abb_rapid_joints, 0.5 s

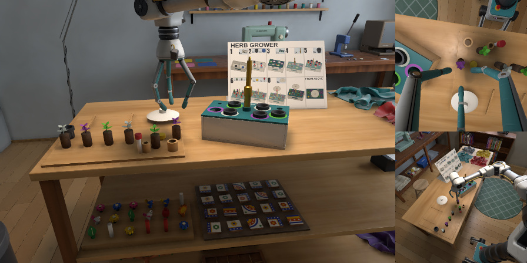R joints 63 55 -78 104 72 -83 -20, 552 -313 124, 0 -1 -100, 37 93 0, 56, tips 0 -34 199, 29 17 199, -30 17 199. Torso joints 506. Base. Camera -301 -303 408, 91 -9 -41, -11 -99 -2
MoveAbsJ [62.9,55.4,-78.4,103.8,71.9,-83.2,-20.2], vmax, fine, tool0;
g_MoveTo 55.9;
Set_thumb [0.0,-34.2,199.5];
Set_index [29.4,17.3,199.1];
Set_middle [-30.0,17.4,199.4];
Set_torso [506.2];
Set_base [0.0,0.0,0.0];

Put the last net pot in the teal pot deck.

MoveAbsJ [62.9,39.6,-79.5,101.0,67.8,-87.1,-8.0], vmax, fine, tool0;
Set_thumb [0.0,-34.1,199.5];
Set_index [29.5,17.5,199.1];
Set_middle [-29.5,17.2,199.3];
Set_base [0.0,-0.1,0.0];
